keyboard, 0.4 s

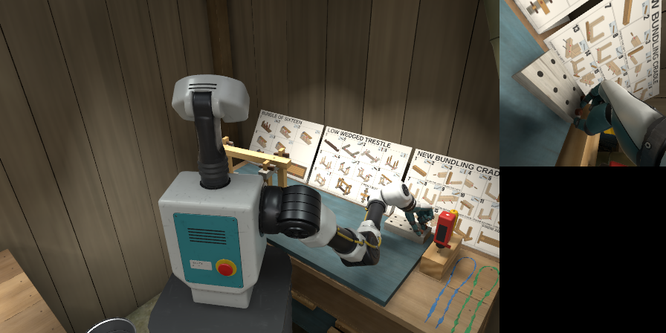R 576 885 1097, 30 91 -30, 69 0 72, 14, tips 15 27 125, 15 67 125, 6 44 74, -10 40 66, -21 39 59. Base. Camera 960, -3 47 88, 100 7 0

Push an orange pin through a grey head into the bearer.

> x14 thumb 0 7 0 index 1 -8 1
